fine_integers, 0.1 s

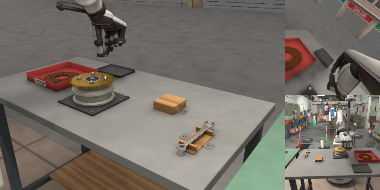R 689 81 124, 5 2 -100, 92 38 6, 0, tips 24 50 154, 26 78 157, 9 63 92, -15 59 82, -31 59 74. Base. Camera 18 -751 409, 66 64 -39, 69 -73 -1
68922,8088,12362,17344,25772,694,0,2412,5050,15436,2600,7832,15673,924,6281,9185,-1454,5947,8209,-3077,5856,7433,0,0,0

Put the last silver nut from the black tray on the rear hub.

67686,6619,12266,15352,27193,682,60,2530,5387,15316,2694,7527,15536,918,6229,9245,-1472,5918,8183,-2998,5818,7459,10,-5,-1
